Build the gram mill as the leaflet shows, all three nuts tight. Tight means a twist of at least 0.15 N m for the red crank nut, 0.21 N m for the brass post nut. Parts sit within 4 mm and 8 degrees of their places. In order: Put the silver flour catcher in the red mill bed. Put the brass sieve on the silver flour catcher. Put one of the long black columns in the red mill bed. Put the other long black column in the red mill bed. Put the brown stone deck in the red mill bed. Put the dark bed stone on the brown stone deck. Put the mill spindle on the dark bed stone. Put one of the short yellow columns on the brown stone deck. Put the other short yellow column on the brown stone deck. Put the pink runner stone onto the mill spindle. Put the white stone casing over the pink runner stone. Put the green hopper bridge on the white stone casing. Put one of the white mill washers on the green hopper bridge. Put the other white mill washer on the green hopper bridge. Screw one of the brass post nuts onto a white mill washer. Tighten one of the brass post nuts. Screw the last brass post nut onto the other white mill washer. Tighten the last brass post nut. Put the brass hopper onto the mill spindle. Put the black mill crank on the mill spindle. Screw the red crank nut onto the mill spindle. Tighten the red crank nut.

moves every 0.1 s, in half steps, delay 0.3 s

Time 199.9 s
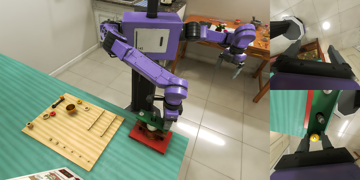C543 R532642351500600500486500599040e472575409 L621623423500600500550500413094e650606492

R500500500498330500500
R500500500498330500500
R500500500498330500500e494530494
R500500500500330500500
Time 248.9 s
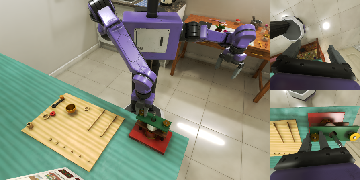C543 R504643366500600500592500460029e462543422 L621623423500600500550500413094e650606492

hold
hold
hold
R500500500500496500512
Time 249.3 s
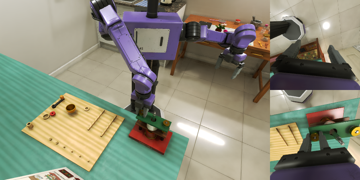C543 R504643365500600500590500457029e462543422 L621623423500600500550500413094e650606492

hold
hold
hold
hold
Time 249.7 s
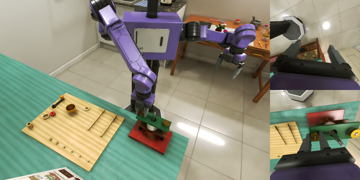C543 R504643366500600500591500459040e462543422 L621623423500600500550500413094e650606492

hold
Re490504496
R500500502e466516487
Re437534473
Re417552466
Re411568462
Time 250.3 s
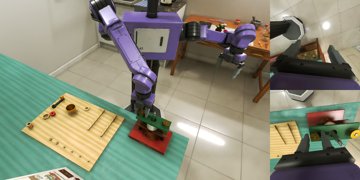C543 R504643365500600500592500460040e460543422 L621623423500600500550500413094e650606492

Re411580462
Re417590466
Re425598468
Re433604473
